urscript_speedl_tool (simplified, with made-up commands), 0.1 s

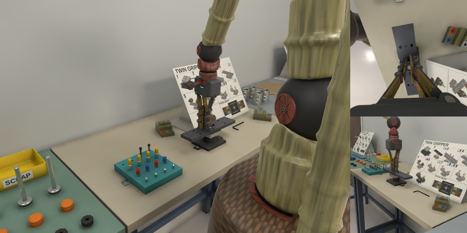R 117 411 929, 0 100 0, -59 0 81, 8. Camera 504, 0 38 93, 100 -1 0

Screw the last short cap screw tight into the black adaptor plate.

speedl(in_tool([0.003, 0.024, 0.010, -0.01, 0.02, 2.20]), a=5)
rq_move(254)
